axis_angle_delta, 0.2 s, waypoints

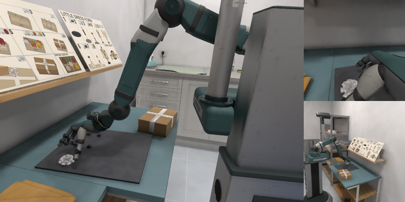R -3 637 58, -49 37 -79, 60 80 0, 71, tips 15 -12 123, 15 105 124, 6 44 77. Base. Camera -557 317 439, 95 6 -30, 8 -100 6

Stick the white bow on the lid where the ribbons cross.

position: 0.0 0.0 -0.8; rotation: -0.89 -0.21 0.41 0.7; gripper: 5.4; thumb: 0.0 1.6 0.2; index: 0.0 -1.1 0.2; middle: 0.0 0.0 -0.2
base: -0.1 0.0 0.0
